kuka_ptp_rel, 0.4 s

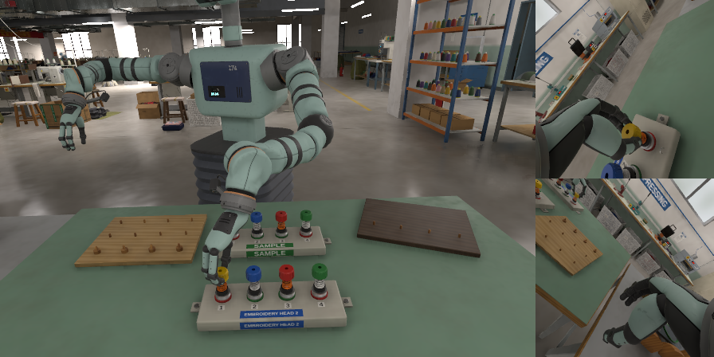R joints 26 91 -24 123 91 -61 42, 429 -329 204, 0 -1 -100, 94 34 0, 50, tips 12 8 105, 20 71 106, 5 70 106. L joints 51 37 -27 58 60 -69 35, 657 316 80, 0 0 -100, -100 0 0, 19, tips 18 -24 104, 20 -57 105, 5 -55 105. Torso joints 319. Base. Camera 1058 604 457, -84 -40 -37, -41 91 -3

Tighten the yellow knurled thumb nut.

R: PTP_REL {A1 -0.26, A2 0.30, A3 0.17, A4 0.22, A5 -0.04, A6 0.27, A7 0.04}
R: GRIP(50.6)
L: PTP_REL {A1 4.19, A2 -1.04, A3 3.92, A4 -13.70, A5 22.52, A6 -0.76, A7 -43.51}
L: GRIP(2.8)
L: SET_thumb({thumb_x -1.5, thumb_y 0.2, thumb_z 0.7})
L: SET_middle({middle_x -0.3, middle_y 0.3, middle_z -1.0})
